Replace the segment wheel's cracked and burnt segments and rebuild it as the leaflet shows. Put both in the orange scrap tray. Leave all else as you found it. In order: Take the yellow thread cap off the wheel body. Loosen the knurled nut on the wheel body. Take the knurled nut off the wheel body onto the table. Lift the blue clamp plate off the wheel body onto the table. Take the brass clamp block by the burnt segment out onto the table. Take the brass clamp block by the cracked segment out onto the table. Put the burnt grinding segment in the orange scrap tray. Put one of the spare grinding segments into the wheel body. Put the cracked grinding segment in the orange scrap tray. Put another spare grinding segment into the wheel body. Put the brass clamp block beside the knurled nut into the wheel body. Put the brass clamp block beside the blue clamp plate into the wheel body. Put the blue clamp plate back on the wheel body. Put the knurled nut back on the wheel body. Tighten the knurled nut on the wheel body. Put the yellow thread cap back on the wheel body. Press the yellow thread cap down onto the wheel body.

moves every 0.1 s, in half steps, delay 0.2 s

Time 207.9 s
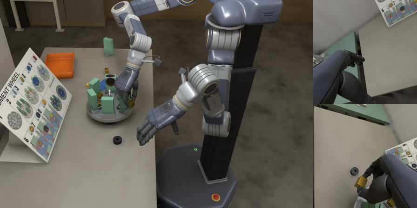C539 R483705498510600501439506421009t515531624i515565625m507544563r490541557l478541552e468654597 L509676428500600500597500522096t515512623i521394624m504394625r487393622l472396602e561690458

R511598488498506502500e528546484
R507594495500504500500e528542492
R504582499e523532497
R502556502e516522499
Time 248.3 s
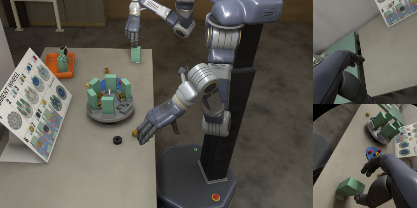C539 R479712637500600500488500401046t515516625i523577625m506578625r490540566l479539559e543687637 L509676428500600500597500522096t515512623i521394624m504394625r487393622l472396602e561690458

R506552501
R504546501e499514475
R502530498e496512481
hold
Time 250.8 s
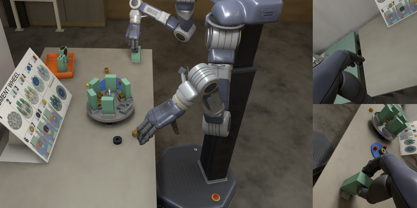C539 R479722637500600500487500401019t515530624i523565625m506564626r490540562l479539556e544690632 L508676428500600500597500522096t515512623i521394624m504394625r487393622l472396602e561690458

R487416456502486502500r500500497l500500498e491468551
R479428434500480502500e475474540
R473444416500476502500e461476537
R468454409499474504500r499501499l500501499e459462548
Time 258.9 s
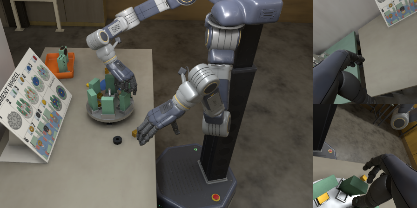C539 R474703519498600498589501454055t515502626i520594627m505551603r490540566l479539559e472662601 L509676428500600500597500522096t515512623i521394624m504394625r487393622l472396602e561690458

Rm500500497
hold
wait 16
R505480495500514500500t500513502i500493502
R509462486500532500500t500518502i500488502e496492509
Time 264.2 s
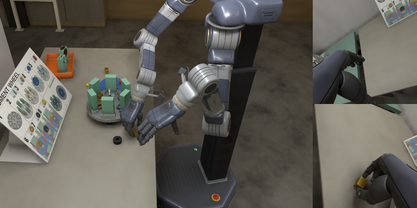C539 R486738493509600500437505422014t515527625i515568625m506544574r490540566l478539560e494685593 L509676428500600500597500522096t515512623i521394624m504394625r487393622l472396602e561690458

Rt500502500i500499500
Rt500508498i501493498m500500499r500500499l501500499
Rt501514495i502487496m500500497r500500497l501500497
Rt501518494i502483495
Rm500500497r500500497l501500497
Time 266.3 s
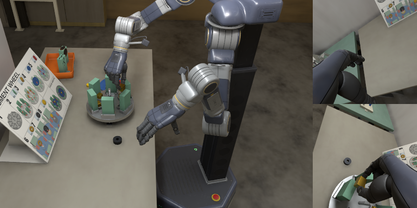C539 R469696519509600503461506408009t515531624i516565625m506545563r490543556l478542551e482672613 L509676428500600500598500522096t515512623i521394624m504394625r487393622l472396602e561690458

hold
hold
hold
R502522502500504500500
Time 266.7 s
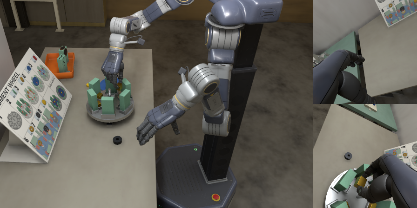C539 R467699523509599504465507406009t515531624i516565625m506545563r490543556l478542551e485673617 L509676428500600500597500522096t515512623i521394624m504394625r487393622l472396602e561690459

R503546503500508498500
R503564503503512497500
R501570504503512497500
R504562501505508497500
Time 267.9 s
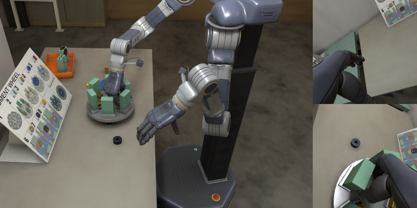C539 R468722522516598513458519411009t515531624i516565625m506545563r490543556l478542551e489680614 L509676428500600500597500522096t515512623i521394624m504394625r487393622l472396602e561690458

R498500498
R500502500496502501500
R501504504491502504500
R503508507486500507500
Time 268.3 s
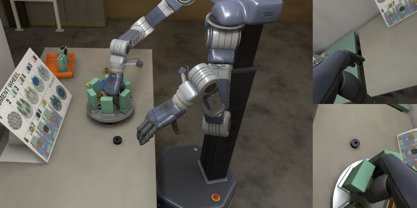C539 R468722522516598513458518411009t516531625i516564625m506545563r490543556l478542551e489679613 L509676428500600500597500522096t515512623i521394624m504394625r487393622l472396602e561690458

R505508507486500507500
R505502505491500504500
hold
R502502502
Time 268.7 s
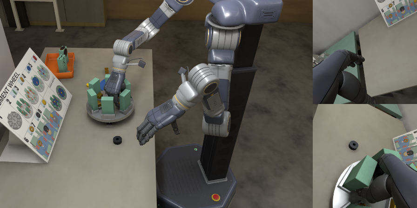C539 R468723522511599503457508410009t516530625i516564625m506545563r490543556l478542551e496683617 L509676428500600500597500522096t515512623i521394624m504394625r487393622l472396602e561690458

hold
Rt502514496i501488496
Rt501505499i500496499
Rt500499500i500501500
Rt500498500i500502500
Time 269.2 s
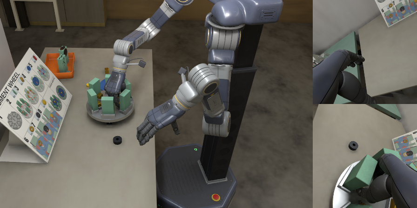C539 R468723522511599503457507410009t516530625i516564625m506545563r490543556l478542551e497684618 L509676428500600500597500522096t515512623i521394624m504394625r487393622l472396602e561690458

Rt500497500i500503500
Rt500496500i500504500
Rt500494500i500505500m500499505r500498503l500499504
Rt499495500m500500506r500497504l500499503
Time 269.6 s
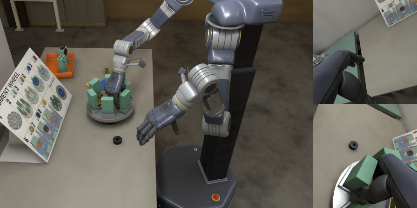C539 R468724522511599503457507410014t516527625i516567625m506545563r490543556l478542551e497684618 L509676428500600500597500522096t515512623i521394624m504394625r487393622l472396602e561690458

Ri499502500m500500506r500499505l501498505
Rt499500500m500500506r500499503l500500503
R500496500i499501500m500499505l500500503
R500478502r500500502l500500503
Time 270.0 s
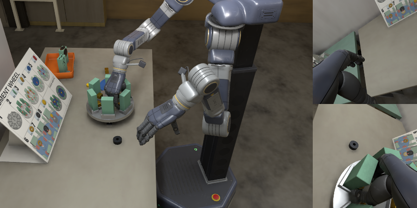C539 R468724522511599503457507410021t515522625i516571625m506544569r490541561l478540555e497684618 L509676428500600500597500522096t515512623i521394624m504394625r487393622l472396602e561690458

R500456502i499502500r500500502l500500502
R500432502m500500501r500500502l501500501
R500412502r500500502l501500501e458468497
R500408502r500500502e454462496
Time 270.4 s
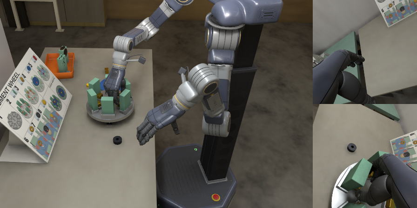C539 R468717523511599503457507410020t515522625i515571625m506543574r490540563l478540558e495683618 L509676428500600500597500522096t515512623i521394624m504394625r487393622l472396602e561690458

R500418510500498500500i500499500r500500502l500499501e462466498
R492446537500490500500t500500499e487478522
R481474568500482500500e512488548
R474492591500478500500e530494562
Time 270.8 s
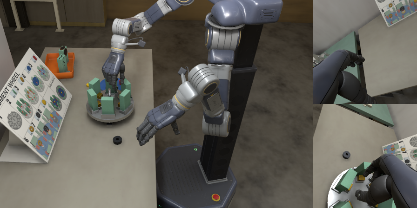C539 R467699524510599503459507409020t515523625i515572625m506543574r490540566l479539559e487676617 L509676428500600500597500522096t515512623i521394624m504394625r487393622l472396602e561690458

R472504602500476500500e538498563
R471510604500474500500e540498560
R471512604500474500500e538494551
R470514602500474500500e532492544
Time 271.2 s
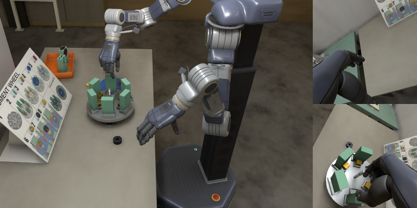C539 R461698544509599504475507403020t515523624i515572625m506543574r490540566l478539560e492674630 L509676428500600500597500522096t515512623i521394624m504394625r487393622l472396602e561690458

R470516602500474500500e525490536
R472516602500474500500e520486531
R472520602500474500500e515484528
R472524600500474500500e508482522
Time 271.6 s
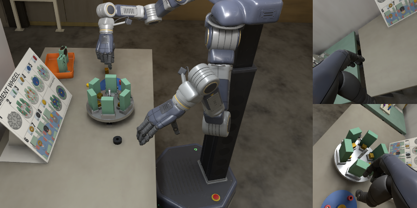C539 R454701567508600505494506400020t515523624i515572625m506543574r490540566l478539560e500673640 L509676428500600500597500522096t515512623i521394624m504394625r487393622l472396602e561690458

R473528598500474500500e502482519
R473536597502474502500e497482514
R474544593502476502500e492484510
R476556585500478500500
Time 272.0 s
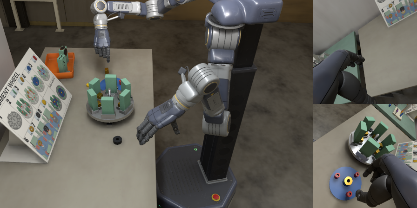C539 R447707590507600506514505401020t515523624i515572625m506543574r490540566l478539560e503669645 L509676428500600500597500522096t515512623i521394624m504394625r487393622l472396602e561690458

R481566572500480500500
R488566547502486500500
R495558523
R500534508502498502500
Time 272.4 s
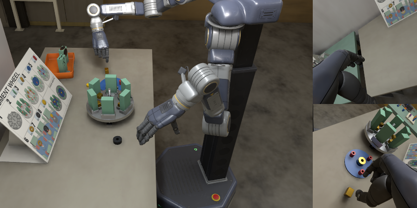C539 R442721607506600507529505405020t515522624i515572625m506543574r490540566l478539560e501667646 L508676428500600500597500522096t515512623i521394624m504394625r487393622l472396602e561690458

R502510500
hold
R502498500500500500500
hold
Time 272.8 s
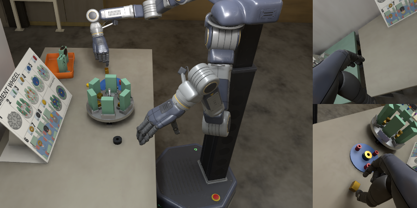C539 R441727609505600508531506405020t515523624i515572625m506543574r490540566l478539560e501669645 L509676428500600500597500522096t515512623i521394624m504394625r487393622l472396602e561690458

R500500500t500497500i500503500
R498508498500494500500
R498520498500490500500i500502500
R500534500500492500500
R500544500e488502487
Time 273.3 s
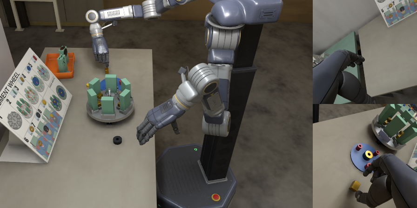C539 R441728609505600508534505406024t515520624i515574626m506543574r490540566l478539560e500669644 L509676428500600500597500522096t515512623i521394624m504394625r487393622l472396602e561690458

R502538500500498500500
R502526500
R502512500
R502502500
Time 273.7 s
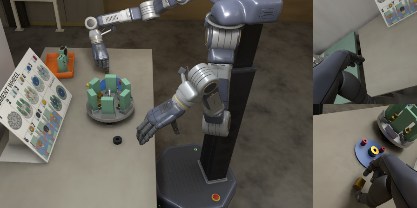C539 R441737609506600508537505407024t515520624i515574626m506543574r490540566l478539560e497669641 L508676428500600500597500522096t515512623i521394624m504394625r487393622l472396602e561690458

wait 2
Rt500505500i500494500
hold
Ri500494500
Rt500503501i500494500
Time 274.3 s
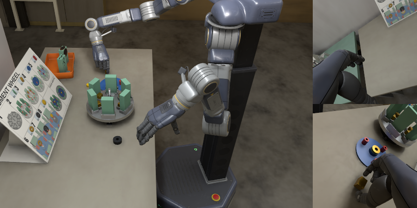C539 R441738609505600508537505407023t515521624i515573626m506543574r490540566l478539560e497670641 L509676428500600500597500522096t515512623i521394624m504394625r487393622l472396602e561690458

Rt500503501i500494500
Rt500504500i500494500
Rt500506500i501493500
Rt500502499i500497499
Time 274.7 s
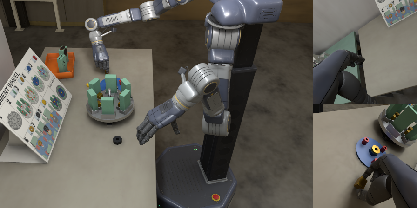C539 R441738609505600508537505407014t515526625i515565626m506543574r490540566l478539560e497670641 L509676428500600500597500522096t515512623i521394624m504394625r487393622l472396602e561690458

Rt500508498i501492497m500500499r500500499l501500499
Rt501515496i502486495m500500497r500500497l501500497
Rt502519494i503483494
Rm500500497r500500497l501500497
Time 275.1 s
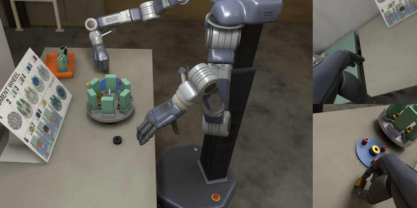C539 R441738609505600508537505407011t515527625i515563626m506544574r490540566l479539559e497670641 L509676428500600500597500522096t515512623i521394624m504394625r487393622l472396602e561690458

R502488498i503483494m500500497r500500497l501500497
R502472498i503482494m500500497
R504450493500496500500t502517495m500500497r500500497l500500498
R507432475500486500500
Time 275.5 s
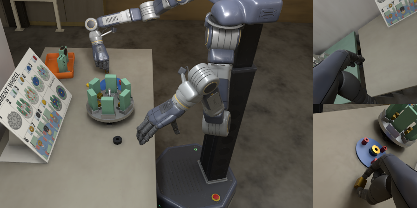C539 R441737609505600508537505407009t515529624i516562625m507544570r490540562l479539556e497670641 L508676428500600500597500522096t515512623i521394624m504394625r487393622l472396602e561690458

R512424453500472500500m500500497r500501497l500501498
R516428434500462500500e465474492
R519438422500456500500m500500497l500501498e455472482
R520444416500450500500
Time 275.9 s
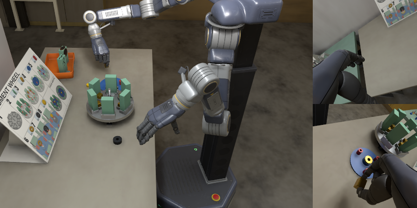C539 R442724603504600508547505412009t515529624i516562626m507544567r490540559l479539553e496667642 L509676429500600500597500522096t515512623i521394624m504394625r487393622l472396602e561690458

R520448414500448500500m500501498r499501499l500501499
R523450413500448500500e437456458
R523452413500448500500e432436457
R523454413500448500500t503517495r500502499l500501500e430426444
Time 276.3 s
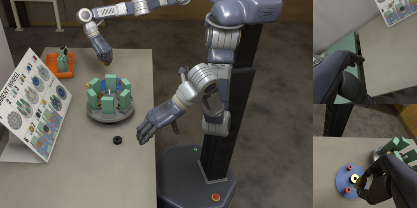C539 R446711585500600510576506435010t515529624i516562626m507544564r490541557l479541551e485661636 L508676428500600500597500522096t515512623i521394624m504394625r487393622l472396602e561690458

R523456411500448500500e437434429
R522460409500446500500e445440414
R522466409500446500500e454448402
R523474411500446500500e465452396
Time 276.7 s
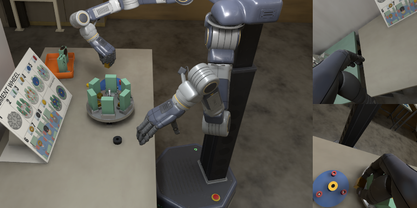C539 R450701565496599510596507471010t515529624i516562626m507545563r490543556l478542551e471646624 L508676428500600500597500522096t515512623i521394624m504394625r487393622l472396602e561690458

R520492425500454500500e477462405
R513514448498468500500e490486430
R508520473498482500500
R506510493
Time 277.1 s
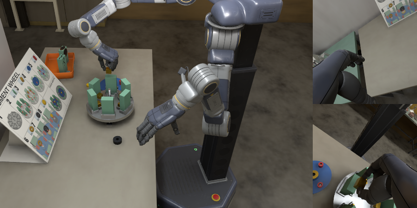C539 R455696545493599508599506511010t515529624i516562626m507545563r490543556l478542551e463636603 L509676428500600500597500522096t515512623i521394624m504394625r487393622l472396602e561690458

hold
hold
hold
R500522502500504502500
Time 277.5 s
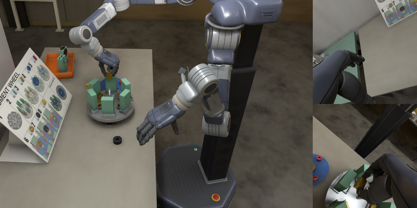C539 R456699541492599507598506519010t515529624i516562626m507545563r490543556l478542551e463636598 L509676428500600500597500522096t515512623i521394624m504394625r487393622l472396602e561690458

R500546502500506502500
R501562504502508500500
R501568504502510500500e506530489
R503560505501508506500e506522499
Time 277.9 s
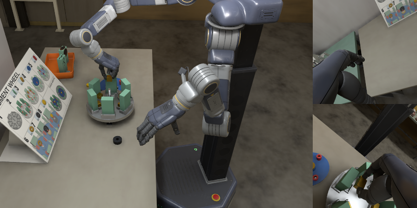C539 R455704541492599507598507517010t515529624i516562626m507545563r490543556l478542551e463639598 L509676428500600500597500522096t515512623i521394624m504394625r487393622l472396602e561690458

R505546505499502512500e505516507
R505532507499500514500e503508513
R506520510497500512500
R505514507498500508500
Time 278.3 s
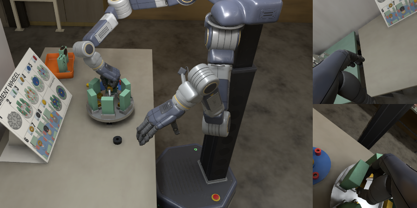C539 R455718542488599509599511512010t515529624i516562626m507545563r490543556l478542551e465645597 L508676428500600500597500522096t515512623i521394624m504394625r487393622l472396602e561690458

R503510503
R503504503
R508502502
R510500502
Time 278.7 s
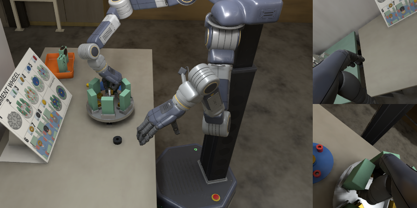C539 R456721543482598508598517512010t515529624i516562626m507545563r490543556l478542551e465646599 L509676428500600500597500522096t515512623i521394624m504394625r487393622l472396602e561690458

hold
R503502503501500496500
R502504502500500490500t504518495
R498506502501500486500
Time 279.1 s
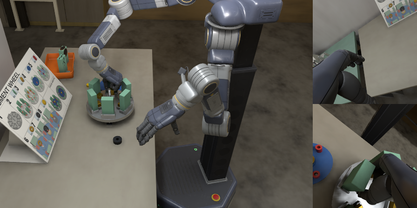C539 R457722543483598508598517512010t515529624i516562626m507545563r490543556l478542551e465646600 L508676428500600500597500522096t515512623i521394624m504394625r487393622l472396602e561690458

R494508501501500484500
R495504503500500490500
hold
hold
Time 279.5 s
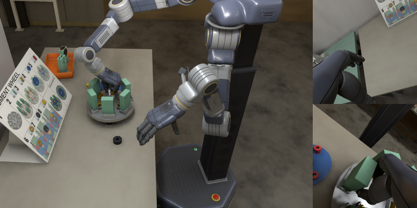C539 R456723543493599509599506512010t516528624i516562626m507545563r490543556l478542551e466648596 L509676428500600500597500522096t515512623i521394624m504394625r487393622l472396602e561690458

R502500502t502513497i501487496
Rt501505499i501495499
Rt500499500i500501500
Rt500498500i500502500
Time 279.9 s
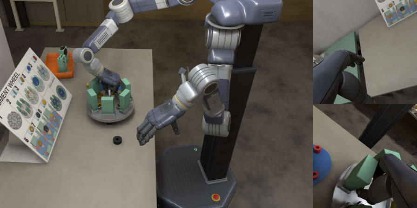C539 R456724543494599509599505512010t516528624i516562626m507545563r490543556l478542551e466649595 L509676428500600500597500522096t515512623i521394624m504394625r487393622l472396602e561690458

Rt500497500i500503500
Rt500496500i500504500
Rt500495500i500507500m500498503r500498503l501498502
Rt500498500m500498507r500497504l500499503
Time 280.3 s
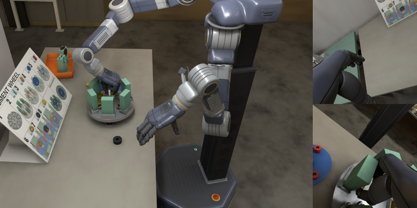C539 R456724543494599509599505512014t516526625i516565626m507545563r490543556l478542551e466649595 L509676428500600500597500522096t515512623i521394624m504394625r487393622l472396602e561690458

Rm500499509r500498506l501498505
Rl500499503
R502496502i499500500m499501504
R502478502r500500502l500500502
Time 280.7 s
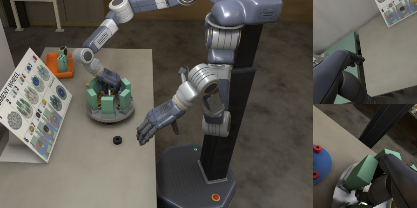C539 R456724543494599509599505512020t515522625i516571626m507543570r490540560l478540554e466649595 L509676428500600500597500522096t515512623i521394624m504394625r487393622l472396602e561690458

R502456500r500500502
R502430500m500500501r500500502e489462512
R502414500r500500502l500500502e487454512
R502414500e490460508
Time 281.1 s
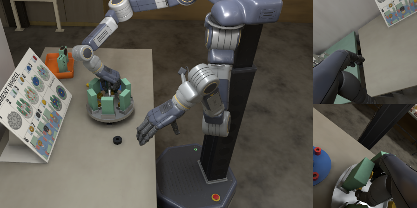C539 R456719543494599509599505512020t515522625i515571626m506543573r490540564l478540557e465647596 L509676428500600500597500522096t515512623i521394624m504394625r487393622l472396602e561690458

R502428502l501500501e493470505
R502460502e497482503
R502488502
hold
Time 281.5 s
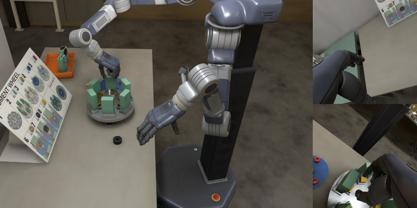C539 R456701543494599508599505512020t515522625i515571626m506543574r490540566l478539559e463638599 L509676428500600500597500522096t515512623i521394624m504394625r487393622l472396602e561690458

hold
hold
Rt499496501i501505501m500500505
Rt499486502i502516502m499504521
Rt500475500i504526500m498525542
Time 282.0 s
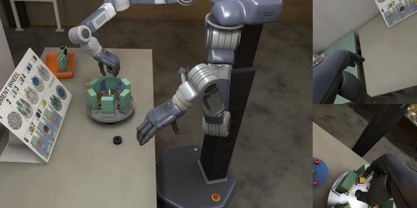C539 R456700543494599509599505512020t515522625i515571626m506543574r490540566l479540559e463637599 L509676428500600500597500522096t515512623i521394624m504394625r487393622l472396602e561690458

Rt500472498i504523498m498550544
Rt500479497i506518497m501556527
Ri505509498m502535507
Rm502517499
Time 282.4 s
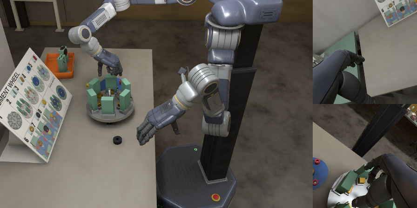C539 R456700543494599509599505512068t515499625i519597627m504567618r490540566l479540559e463637599 L509676428500600500597500522096t515512623i521394624m504394625r487393622l472396602e561690458

hold
hold
hold
R502480511498510500500t500509501i500496501m500495500
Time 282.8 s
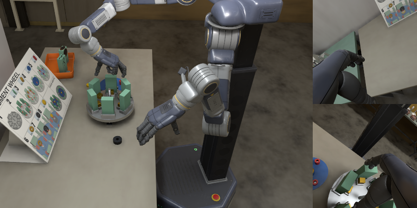C539 R456700543494599509599505512096t515488623i523606624m506605625r490540566l479540559e463637599 L509676428500600500597500522096t515512623i521394624m504394625r487393622l472396602e561690458

R499462522498522500500t500517501i500488501m500487500
R496468540498540500500t500515501i500487501m500487500
R494486556497556497500t500513500i500489500m500488500e518506590
R495502562494562499500t500514500i500490500m500488500e528514600
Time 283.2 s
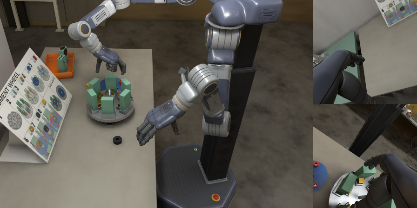C539 R456696545495600508600505503088t515497624i523599626m506600625r490540566l479540559e463636604 L509676428500600500597500522096t515512623i521394624m504394625r487393622l472396602e561690458

R495510562494564499500t500507500i500490500m500488500e538518600
R495516562494564499500t500506500i500490500m500490500
R495522562496564501500t500503500i500496500m500495500
R495532562496564501500i500496500m500497500
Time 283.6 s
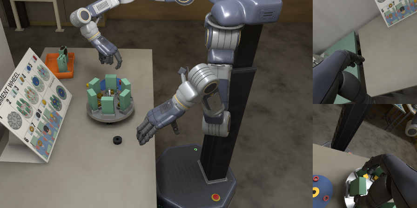C539 R454695557499600506591503458056t515513624i523584626m506583625r490540566l479540559e469638625 L509676428500600500597500522096t515512623i521394624m504394625r487393622l472396602e561690458

R495542562496564501500t500503500m500498500e571532577
R496558558496560501500t500501500m500499500e574534565
R497574551497554503500e572544546
R498584536497540503500e558548525
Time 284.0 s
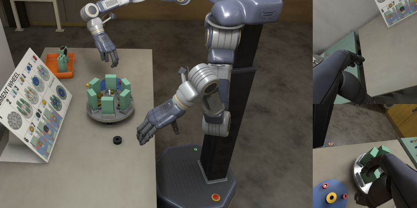C539 R452702571501600503560502420047t515516624i523578626m506577625r490540566l479540559e484646645 L509676428500600500597500522096t515512623i521394624m504394625r487393622l472396602e561690458

R499584524498526502500e540544506
R499572514500514502500e522536494
R501554506e506526489
R502530500
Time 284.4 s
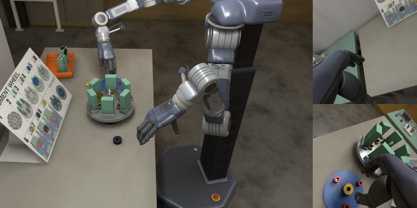C539 R452720579501600500531500405046t515517624i523578626m506577625r490540566l479540559e497656652 L509676428500600500597500522096t515512623i521394624m504394625r487393622l472396602e561690458

R502508500
R504498501500500500500
hold
R502498500
